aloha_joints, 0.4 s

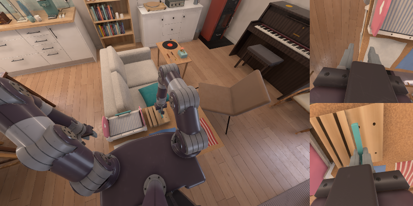R joints 2 52 32 90 4 6 -5, 409 -196 101, -1 1 -100, 0 -100 -1, 11. L joints 29 35 9 132 5 4 -34, 301 323 236, -1 -1 -100, 0 -100 1, 39. Torso joints 846. Base. Camera 8 -20 947, 50 -16 -85, -30 -95 0
[0.514, 0.615, 0.162, 2.312, 0.083, 0.063, -0.596, 0.42, 0.027, 0.899, 0.565, 1.572, 0.063, 0.113, -0.094, 0.12, 0.846, 0.000, 0.000, 0.000]

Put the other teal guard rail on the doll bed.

[0.515, 0.615, 0.162, 2.312, 0.083, 0.062, -0.597, 0.42, 0.023, 0.824, 0.566, 1.630, 0.046, 0.129, -0.127, 0.00, 0.846, 0.000, 0.000, 0.000]
